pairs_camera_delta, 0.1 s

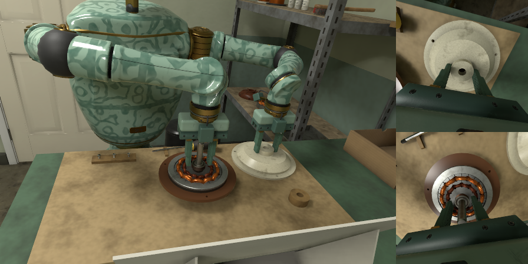R 2 69 662, -9 87 48, 98 -1 21, 43. L 207 48 808, -9 87 49, 97 -3 23, 50. Base. Camera 471, 9 -87 -48

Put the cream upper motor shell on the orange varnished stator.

R: position x=+3 y=-26 z=-14 | L: position x=-8 y=-15 z=-16 rotation rx=-0.1 ry=+0.0 rz=+0.0 grip=-10 | base forward=+0 left=+0 turn_left=+0.0
